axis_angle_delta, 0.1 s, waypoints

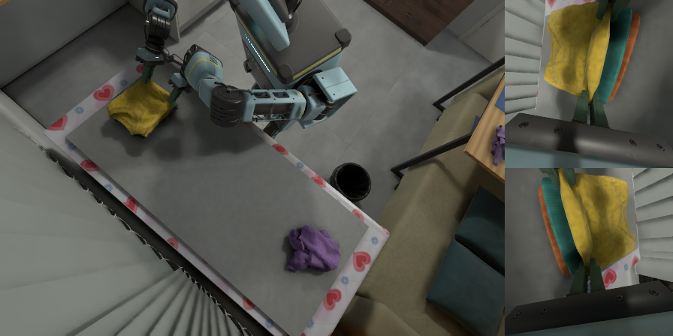R 488 -218 89, 56 34 -76, 71 27 65, 6. L 437 -94 90, 65 10 -75, -71 -26 -65, 6. Base. Camera 589 485 1086, -28 -17 -95, -85 51 16

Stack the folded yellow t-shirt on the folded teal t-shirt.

right position: -0.3 -0.1 -0.7; rotation: -0.03 -0.89 0.46 0.1; gripper: 0.4
left position: -0.3 -0.1 -0.7; rotation: 0.35 -0.93 0.06 0.2; gripper: 0.5
base: 0.0 0.0 0.0
